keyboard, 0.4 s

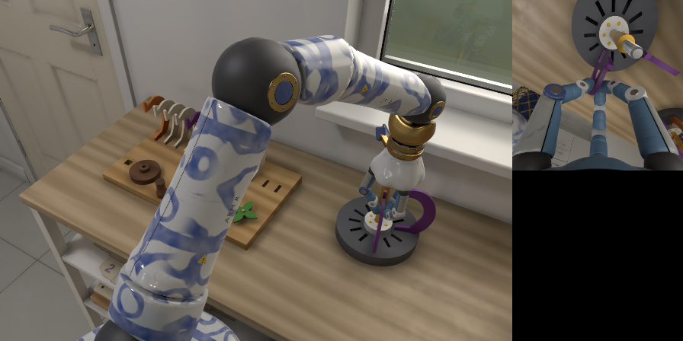R 229 664 603, -5 100 0, 93 5 -36, 3, tips 0 -13 146, 6 5 145, -4 6 144. Base. Camera 816, -1 68 73, 100 2 0

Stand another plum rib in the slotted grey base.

> r4 z19 thumb 0 -9 0 index 10 6 1 middle -11 5 2
